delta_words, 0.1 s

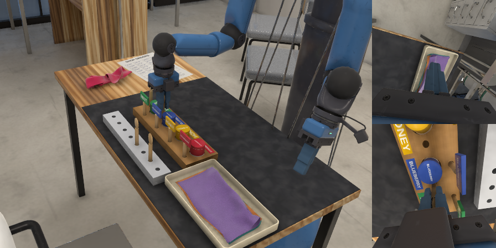R -40 706 1167, 1 100 0, -85 1 -53, 11. L 314 602 731, -30 91 -28, -68 -41 -61, 0. Base. Camera 790, 3 56 83, 100 -6 0

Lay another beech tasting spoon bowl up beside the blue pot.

R right 0 open 16 L right 0 B500500500
